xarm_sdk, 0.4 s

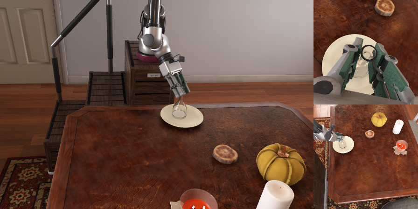R 326 -539 139, 39 -58 -72, -83 -56 0, 23. Camera 15 -1547 695, 17 84 -52, 99 -16 7
arm.set_servo_cartesian([326.3, -538.9, 138.7, -180.0, -44.3, -56.0])
arm.set_gripper_position(171)

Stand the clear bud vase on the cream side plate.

arm.set_servo_cartesian([325.3, -538.6, 129.4, -180.0, -44.4, -56.0])
arm.set_gripper_position(2)
